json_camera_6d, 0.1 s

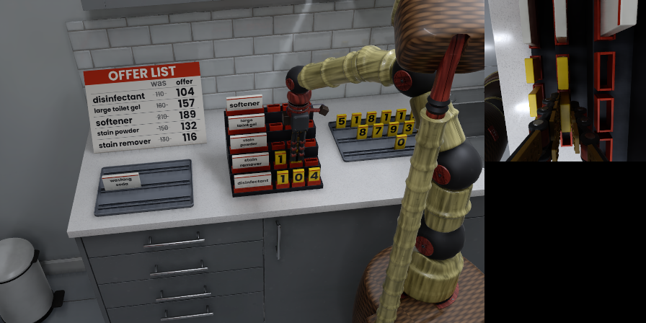R 176 -26 1650, 3 77 64, -11 -63 77, 13. Base. Camera 1142, -3 -77 -63
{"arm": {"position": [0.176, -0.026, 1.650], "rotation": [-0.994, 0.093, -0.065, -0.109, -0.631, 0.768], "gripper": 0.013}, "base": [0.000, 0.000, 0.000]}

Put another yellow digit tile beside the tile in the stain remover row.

{"arm": {"position": [0.176, -0.025, 1.651], "rotation": [-0.994, 0.091, -0.066, -0.109, -0.632, 0.768], "gripper": 0.026}, "base": [0.000, 0.000, 0.000]}
